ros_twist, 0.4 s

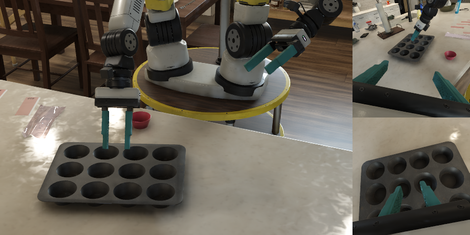R 706 -9 95, 53 20 -82, 34 -94 0, 44. L 383 269 224, 72 -52 -47, -68 -65 -34, 110. Camera 1712 580 824, -80 -34 -49, -39 92 0

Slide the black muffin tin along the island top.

right_twist: {linear: {x: 0.009, y: 0.001, z: -0.026}, angular: {x: 0.00, y: 0.00, z: 0.00}}
right_gripper: {position: 0.041}
left_twist: {linear: {x: 0.000, y: -0.001, z: 0.000}, angular: {x: 0.00, y: 0.00, z: 0.00}}
left_gripper: {position: 0.110}
